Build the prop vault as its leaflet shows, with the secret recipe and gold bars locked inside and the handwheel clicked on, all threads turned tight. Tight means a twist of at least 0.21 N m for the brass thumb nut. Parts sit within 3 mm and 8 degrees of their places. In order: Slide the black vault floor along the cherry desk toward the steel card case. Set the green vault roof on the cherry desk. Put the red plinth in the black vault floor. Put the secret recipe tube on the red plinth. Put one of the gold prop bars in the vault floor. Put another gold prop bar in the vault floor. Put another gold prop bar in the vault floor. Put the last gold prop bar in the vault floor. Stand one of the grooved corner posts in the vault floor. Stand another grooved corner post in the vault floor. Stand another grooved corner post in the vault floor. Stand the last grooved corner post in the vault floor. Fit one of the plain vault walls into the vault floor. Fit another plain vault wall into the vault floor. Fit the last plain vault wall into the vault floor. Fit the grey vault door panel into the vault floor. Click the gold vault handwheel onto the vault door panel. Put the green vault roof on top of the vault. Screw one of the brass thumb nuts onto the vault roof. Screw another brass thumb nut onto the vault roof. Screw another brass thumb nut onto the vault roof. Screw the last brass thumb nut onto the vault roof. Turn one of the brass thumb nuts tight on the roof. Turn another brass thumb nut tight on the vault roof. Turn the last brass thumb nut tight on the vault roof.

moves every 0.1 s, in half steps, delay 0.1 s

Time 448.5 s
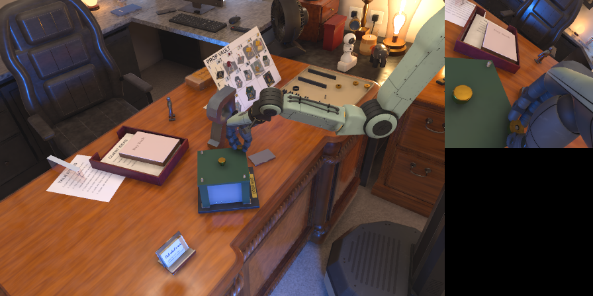C542 R499715490499600500431499573016t517536648i531571650m508573650r487551568e607681472

R502500501501512498500
R502500501501524498500
R502500501500530500500
R502498501500534500500
R502498501500538500500t508525492
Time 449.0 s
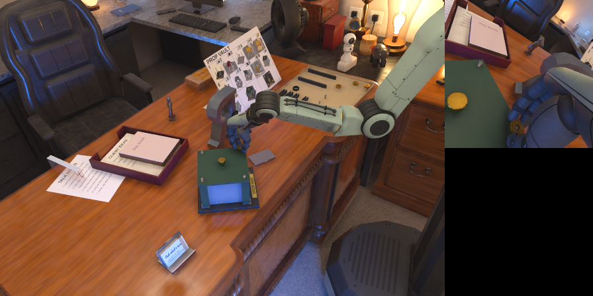C542 R499715490499600500445499584016t517537647i531571650m508573650r487551568e604679471

R502500501498536499500
R502500501498530499500
R503500499501524498500
R503500499501514498500
hold
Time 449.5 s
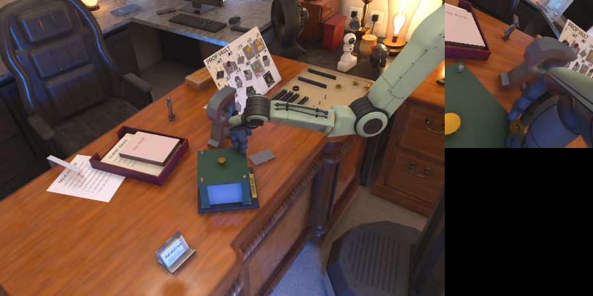C542 R499715490500600500470499595016t517537648i531571650m509573650r487551568e597676469

Rt510525491
hold
Rt508519494i498491496m499489495
Rt502507499i499497499m500496499
Rt500499500i500501500m500501500
hold
